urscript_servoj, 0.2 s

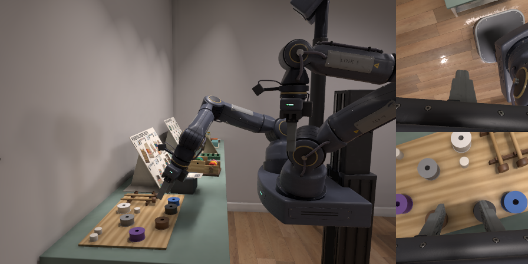R joints -15 76 45 78 86 -71 -81, 537 130 102, 46 -6 -89, -18 -98 -3, 56. L joints -22 -44 -21 122 -35 100 -19, 152 364 322, 0 0 -100, -34 -94 0, 0. Torso joints 541. Base. Camera 325 1040 444, 9 -99 -13, -100 -9 0
servoj([-0.2672, 1.3220, 0.7809, 1.3549, 1.4932, -1.2470, -1.4092]) # right
rq_move(126) # right
servoj([-0.3893, -0.7619, -0.3655, 2.1361, -0.6078, 1.7473, -0.3317]) # left
rq_move(255) # left
set_torso([0.541])
set_base([0.000, 0.000, 0.0000])

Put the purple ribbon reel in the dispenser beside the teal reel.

servoj([-0.4003, 1.4230, 0.7396, 1.2301, 1.3603, -1.2028, -1.4383]) # right
servoj([-0.3894, -0.7628, -0.3667, 2.1387, -0.6075, 1.7454, -0.3311]) # left
rq_move(254) # left
set_torso([0.542])
set_base([0.000, 0.000, -0.0004])
